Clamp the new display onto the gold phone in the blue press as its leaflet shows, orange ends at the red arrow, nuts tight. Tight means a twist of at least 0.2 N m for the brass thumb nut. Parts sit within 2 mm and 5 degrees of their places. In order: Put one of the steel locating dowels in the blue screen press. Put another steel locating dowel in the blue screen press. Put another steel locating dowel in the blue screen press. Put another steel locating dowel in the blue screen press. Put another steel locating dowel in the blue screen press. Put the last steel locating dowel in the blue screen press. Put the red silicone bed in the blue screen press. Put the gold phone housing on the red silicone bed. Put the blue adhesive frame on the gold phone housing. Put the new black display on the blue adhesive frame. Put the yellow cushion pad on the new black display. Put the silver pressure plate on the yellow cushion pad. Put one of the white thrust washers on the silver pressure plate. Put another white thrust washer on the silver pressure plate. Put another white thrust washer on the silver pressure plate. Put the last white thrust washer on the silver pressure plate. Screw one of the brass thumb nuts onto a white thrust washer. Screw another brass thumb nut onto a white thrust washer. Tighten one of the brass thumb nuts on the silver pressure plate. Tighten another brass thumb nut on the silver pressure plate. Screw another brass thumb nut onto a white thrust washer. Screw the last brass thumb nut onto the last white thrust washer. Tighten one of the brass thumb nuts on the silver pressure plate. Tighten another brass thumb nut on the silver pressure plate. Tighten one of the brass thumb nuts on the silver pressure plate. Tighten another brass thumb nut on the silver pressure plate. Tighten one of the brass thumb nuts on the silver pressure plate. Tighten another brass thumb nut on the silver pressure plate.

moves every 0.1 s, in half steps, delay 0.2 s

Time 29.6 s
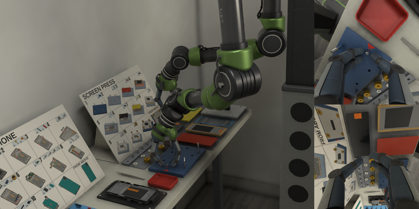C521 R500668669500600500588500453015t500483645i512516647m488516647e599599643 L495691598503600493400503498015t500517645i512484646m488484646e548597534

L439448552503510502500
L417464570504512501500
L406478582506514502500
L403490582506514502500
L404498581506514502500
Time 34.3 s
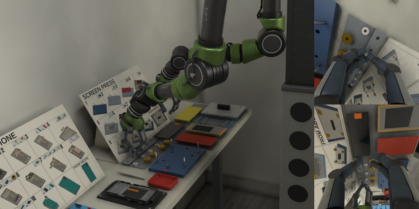C521 R500668669500600500588500453015t500483645i512516647m488516647e599599643 L467690626500600501401500515000t500507645i512490647m488495645e532598560

L600496457
L577498468
L550498480
L530500487
L518500493
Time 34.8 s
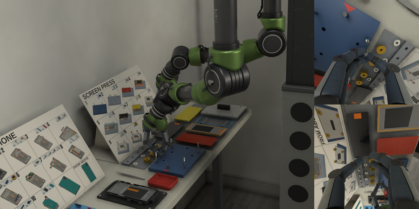C521 R500668669500600500588500453015t500483645i512516647m488516647e599599643 L489689616499600501401499515000t500507645i512490647m488495645e543599543

hold
L507498498
L504498498
hold
hold
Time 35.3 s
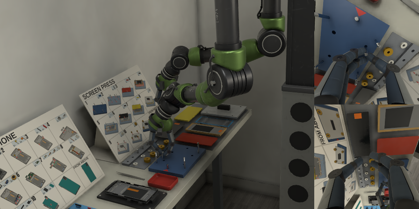C521 R500668669500600500588500453015t500483645i512516647m488516647e599599643 L492689615500600501401500515000t500507645i512490647m488495645e544599541

L501500498
L499500494497500498500
L500502490492500497500
L500502490492500497500
L502504491494500498500
L501504496
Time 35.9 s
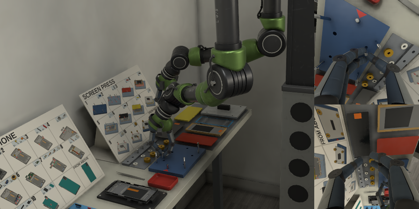C521 R500668669500600500588500453015t500483645i512516647m488516647e599599643 L492689614501600499401501515000t500507645i512490647m488495645e544599542

L501504496498500499500
L501502498
L501502498
L503502500
L503502500
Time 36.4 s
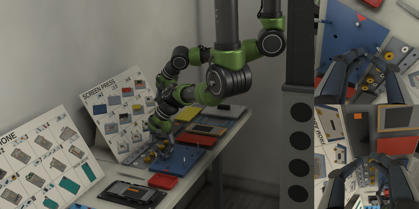C521 R500668669500600500588500453015t500483645i512516647m488516647e599599643 L492690613502600496401503515000t500507645i512490647m488495645e544599542

L503502500
L501502498
L501504498
L501506498
L501498498
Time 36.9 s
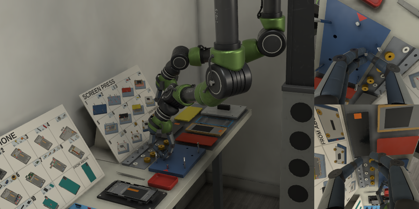C521 R500668669500600500588500453015t500483645i512516647m488516647e599599643 L492690613502600496401503515000t500507645i512490647m488495645e543599543

hold
hold
hold
hold
Lt500497499i500508497
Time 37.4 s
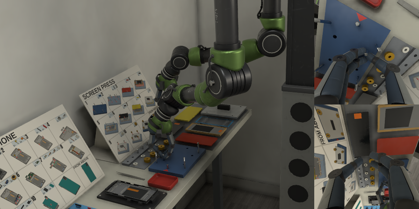C521 R500668669500600500588500453015t500483645i512516647m488516647e599599643 L492690613502600496401503515000t500507645i512490647m488495645e543599543

hold
hold
L501500498
L503502500502500501500
hold
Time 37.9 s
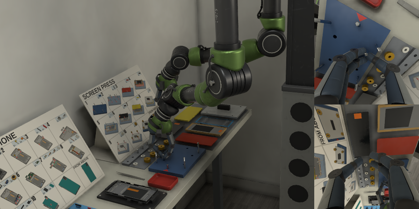C521 R500668669500600500588500453015t500483645i512516647m488516647e599599643 L492690613502600496401503515000t500508645i512490647m488495645e543599543

L503502500
L500502500
hold
hold
L501500498
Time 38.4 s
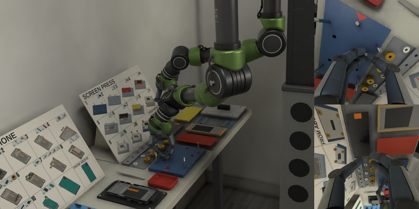C521 R500668669500600500588500453015t500483645i512516647m488516647e599599643 L492691613502600497401502515000t500508645i512490647m488495645e543599543

hold
L501502498
hold
L501502498
hold
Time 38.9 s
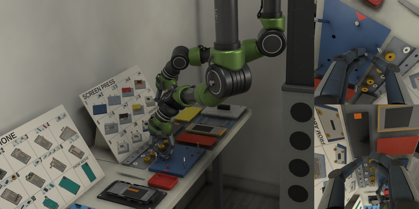C521 R500668669500600500588500453015t500483645i512516647m488516647e599599643 L492691613502600497401502515000t500508645i512490647m488495645e543599543

hold
hold
L503500500
L503502500502500501500
L503502500503500502500
hold
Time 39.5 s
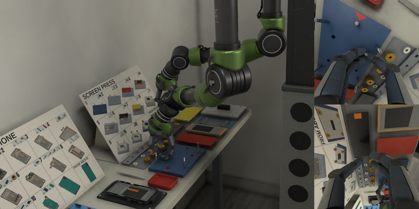C521 R500668669500600500588500453015t500483645i512516647m488516647e599599643 L492692613502600497401502515000t500508645i512490647m488495645e543599543

hold
L501502498
L501504498
L501504498
hold
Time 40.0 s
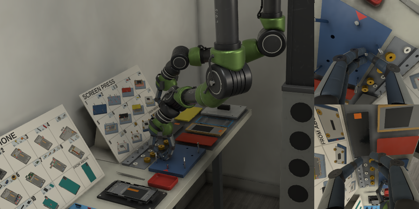C521 R500668669500600500588500453015t500483645i512516647m488516647e599599643 L492692613501600498401501515000t500508645i512490647m488495645e544599542

L503502500
hold
L501500498
hold
hold
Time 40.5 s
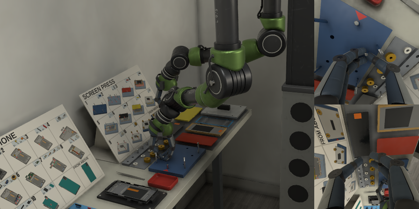C521 R500668669500600500588500453015t500483645i512516647m488516647e599599643 L492693613501600498401501515000t500508645i512491647m488495645e543599543

hold
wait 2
Lt500498499i500506497
Lt500499500i500502499
Lt500501500i500499500m500499500
Lt500502500i500498500m500498500
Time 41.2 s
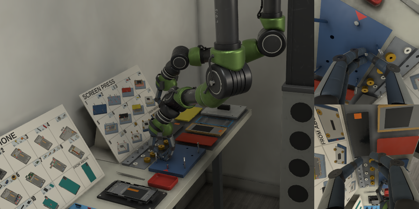C521 R500668669500600500588500453015t500483645i512516647m488516647e599599643 L492693613501600498401501515000t500508645i512490647m488495645e543599543

Lt500504500i500497500m500496500
Lt500505500i500496500m500495500
Lt500508500i500494500m500493501
Lt500508501i500494500m500493502
Lt500507501i500495500
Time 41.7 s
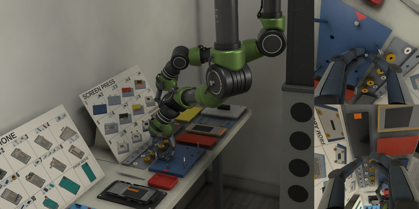C521 R500668669500600500588500453015t500483645i512516647m488516647e599599643 L492693613501600498401501515006t500512645i512487647m488491645e544599542

Lt500505501i500498500m500496501
L502498501t500504501i500501500
L500486500i500502500
L499474502t500499499i500502499m500501499
L482470514t500494498i500503499m500504499
L462478531t500493498i500503499m500504499
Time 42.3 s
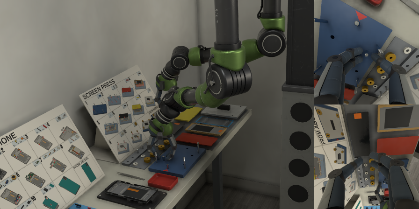C521 R500668669500600500588500453015t500483645i512516647m488516647e599599643 L492692613501600498401501515019t500520646i512483647m488484647e544599542

L438486553502500501500t500501500i500500501m500499500
L421494568t500502501m500497501
L411496578502500501500
L408496579
L424496565502500501500
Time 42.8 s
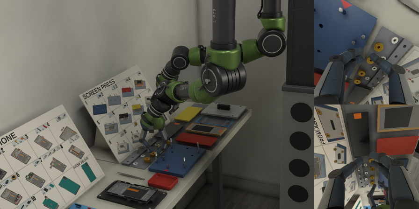C521 R500668669500600500588500453015t500483645i512516647m488516647e599599643 L481688623501600499401501515015t500517645i512484647m488485646e537598555

L442496547503500502500
L467496528
L482496514
L494498505
hold
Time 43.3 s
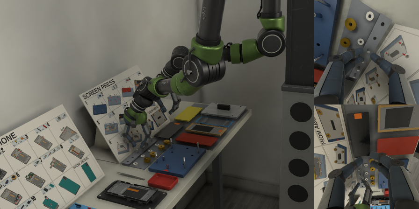C521 R500668669500600500588500453015t500483645i512516647m488516647e599599643 L467688635500600500401500515016t500517645i512484647m488484647e528596567

L499500502
hold
hold
hold
L504512498
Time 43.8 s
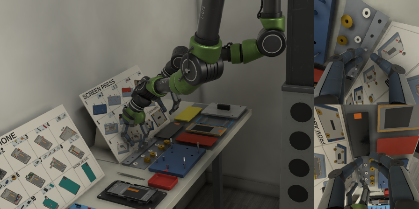C521 R500668669500600500588500453015t500483645i512516647m488516647e599599643 L466688636500600500401500515016t500517645i512484647m488484647e528596568

L504526498
L504530498
L501524498
L500516500
L501512498
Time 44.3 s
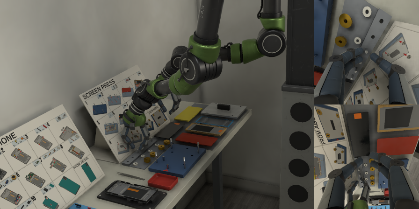C521 R500668669500600500588500453015t500483645i512516647m488516647e599599643 L467692635500600500401500515016t500517645i512484647m488484647e526595570

hold
hold
L501500498
Lt500497500i500505499m500504500
Lt500496500i500506499m500505500
Lt500496500i500506500m500505500
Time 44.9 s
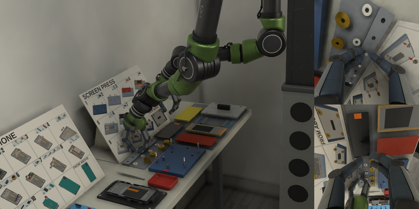C521 R500668669500600500588500453015t500483645i512516647m488516647e599599643 L467694635500600500401500515016t500517645i512484647m488484647e526595571

Lt500496500i500505500m500505500
Lt500496500i500505500m500505500
Lt500496500i500501500m500505500
Lt500496501m500505500
Lt500499499i500503499m500501499
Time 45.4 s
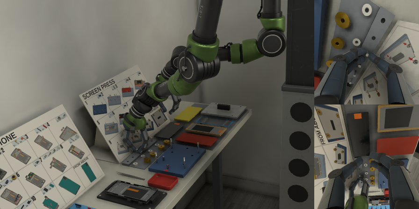C521 R500668669500600500588500453015t500483645i512516647m488516647e599599643 L467694635500600500401500515003t500511645i512491647m488491647e526595571

Lt500497497i500507497m500502498
hold
Lt500496498i500507498m500503499
Lt500496499m500502500
hold
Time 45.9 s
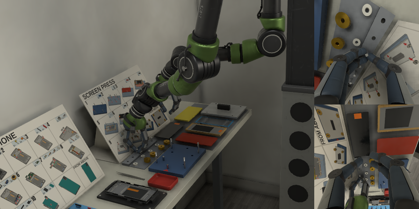C521 R500668669500600500588500453015t500483645i512516647m488516647e599599643 L467694635500600500401500515000t500509644i512491647m488496645e526595571

hold
hold
L500486500
L504472498
L520466487
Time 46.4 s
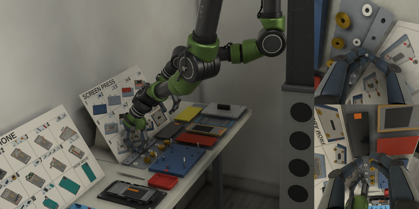C521 R500668669500600500588500453015t500483645i512516647m488516647e599599643 L467694635500600500401500515000t500509645i512491647m488497645e526595571

L542468471
L570476453
L591484438
L604492431
L608498426
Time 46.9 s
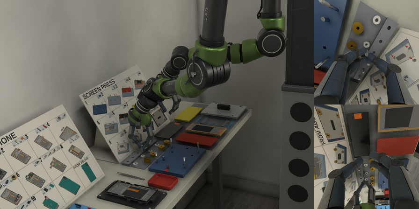C521 R500668669500600500588500453015t500483645i512516647m488516647e599599643 L474688631500600500401499515000t500509645i512492647m488497645e532597562

L608500426
L605502426
L600502430
L594502435
L575504446
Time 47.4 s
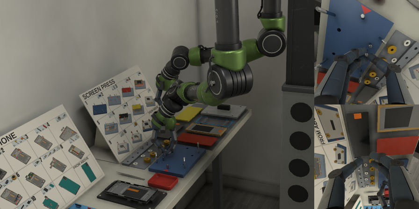C521 R500668669500600500588500453015t500483645i512516647m488516647e599599643 L499688613499600500401499515000t500509645i512492647m488497645e545598537

L554504461
L534504475
L520504487
L511502496
L507500498501500498500
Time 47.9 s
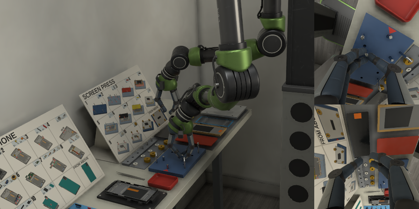C521 R500668669500600500588500453015t500483645i512516647m488516647e599599643 L510688605499600500401499515000t500509645i512492647m488497645e546596527

L504500498t500497499i500507497
hold
hold
L501500498498500499500
L501500496495500496500
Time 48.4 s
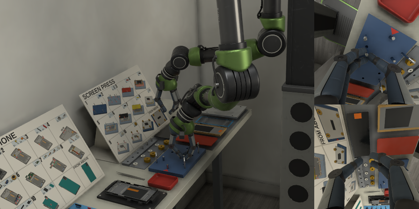C521 R500668669500600500588500453015t500483645i512516647m488516647e599599643 L511689605500600501401500515000t500509645i512492647m488497645e546596526

L499502492491500496500
L500502490489500494500
L500504493491500496500
L501504496
L501504496
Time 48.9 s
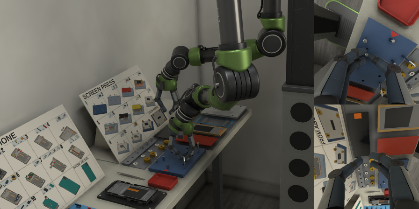C521 R500668669500600500588500453015t500483645i512516647m488516647e599599643 L510689603503600495401504515000t500509645i512492647m488497645e546597528

L502504497
hold
L501502498
L500502500
hold
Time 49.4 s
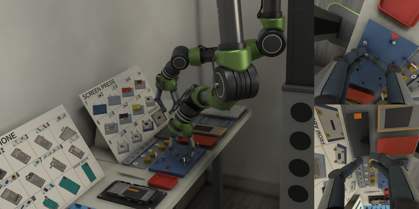C521 R500668669500600500588500453015t500483645i512516647m488516647e599599643 L511690603504600494401505515000t500509645i512492647m488497645e546597529

L503502500
L501504498
L501506498
L501508498
L503512500
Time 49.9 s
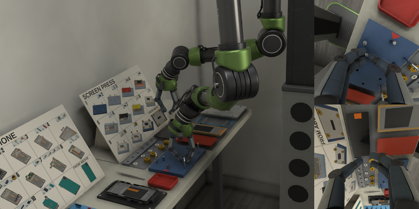C521 R500668669500600500588500453015t500483645i512516647m488516647e599599643 L510691603504600494401505515000t500509645i512492647m488497645e546597529

L503510500
L502506501
hold
L501498498
hold
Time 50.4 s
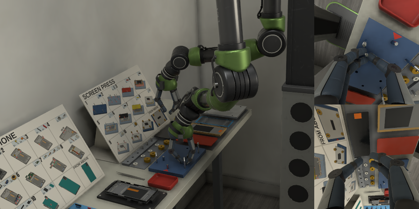C521 R500668669500600500588500453015t500483645i512516647m488516647e599599643 L510693603504600494401504515000t500509644i512492647m488497645e546597530

hold
hold
hold
hold
Lt500499500i500504498
Lt500499500i500501500
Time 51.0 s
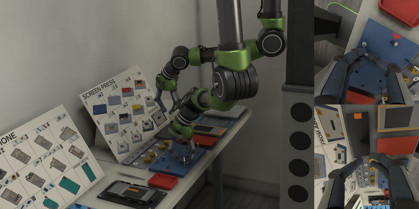C521 R500668669500600500588500453015t500483645i512516647m488516647e599599643 L510693603504600494401505515000t500509645i512492647m488497645e546597530

Lt500501500i500499500m500498500
Lt500503500i500497500m500497500
Lt500504499i500496499m500495500
Lt500507500i500493500m500490501
Li500495500m500490501
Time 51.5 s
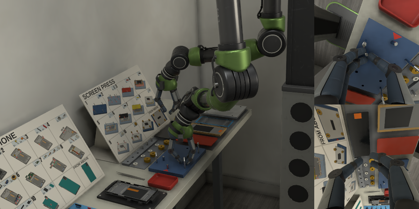C521 R500668669500600500588500453015t500483645i512516647m488516647e599599643 L510692603504600494401505515003t500512645i512489647m488495645e546597530

Lt500503501
hold
hold
L502494501
L503480500m500499501
L498466499500492497500
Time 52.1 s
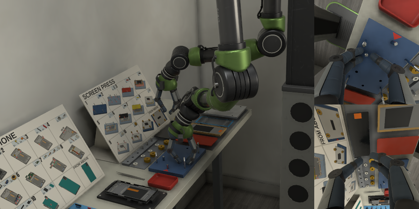C521 R500668669500600500588500453015t500483645i512516647m488516647e599599643 L510692603504600494401504515015t500517645i512484647m488485646e546597530

L492454497500476497500m500499500
L482454497499456494500
L474462495500434493500
L468472496503420490500
L466482495503412490500
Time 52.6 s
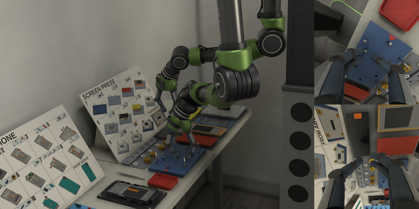C521 R500668669500600500588500453015t500483645i512516647m488516647e599599643 L509685603507600495400507499016t500517645i512484647m488484646e547597530

L465488494504410491500t500501500i500499499m500499500
L465492494504408491500
L466494492506408492500i500499500
L466494492506408495500
L466496492505408496500
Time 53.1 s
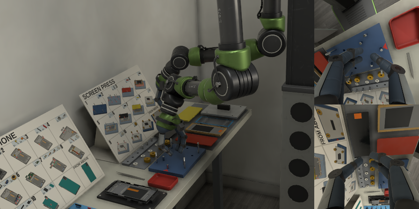C521 R500668669500600500588500453015t500483645i512516647m488516647e599599643 L502682602514599505419514444017t500518645i512484646m488483646e547598537

L468496493507408498500
R493504490500498500500 L468494493506410499500
R475514474500496500500 L468494493504410501500
R453526452500492500500 L468494493504410501500t500501500i500499500m500499500
R433538432500490500500 L466496495503408500500
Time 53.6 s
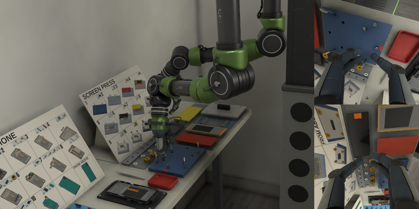C521 R499669668500600500588500453015t500483645i512516647m488516647e598599644 L494681601508598520480521404018t500518645i512483647m488483646e545599543

R421546418500486500500 L468498493502408501500
R416548412500486500500 L466496495500408500500
R418548413499486502500 L466496495500408500500
R424548418499486502500 L468496496500408500500
R434544431499488502500 L471496496499408502500
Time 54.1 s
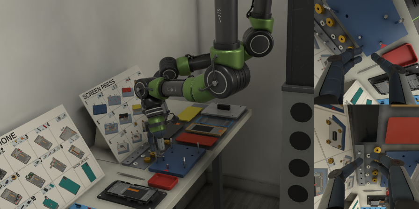C521 R483678653501600501592500461015t500483645i512516647m488516647e580598644 L485680601492597522545523414020t500519646i512482647m488482647e542599547

R451538448499492502500 L470496497497408500500
R468528466499494502500 L470496497497408498500t500501500m500499500
R483518482 L470496497498408496500
R493510490 L468496496498408496500
R498504496 L467494498499408494500
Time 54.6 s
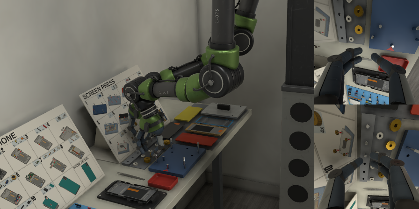C521 R471686641500600500594500467015t500483645i512516647m488516647e567595642 L479679600481597512587522456020t500519646i512482647m488482647e539599549

L467494498499408492500t500501500i500499500
R500500500 L465494496500410490500
L465494496502410491500
L466496495504410491500
L465494496506408489500i500499500m500499500
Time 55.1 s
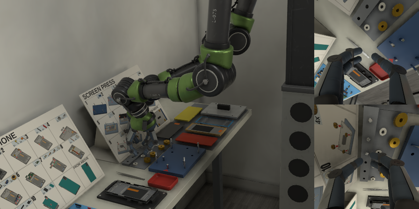C521 R470688640500600500595500468015t500483645i512516647m488516647e564594641 L471679599483599498596517521022t500520646i512481647m488481647e534599552

R503498500 L466494495508408489500
L466494495510410490500
L466496495512410491500
L471496496512420494500
L478496496511436496500
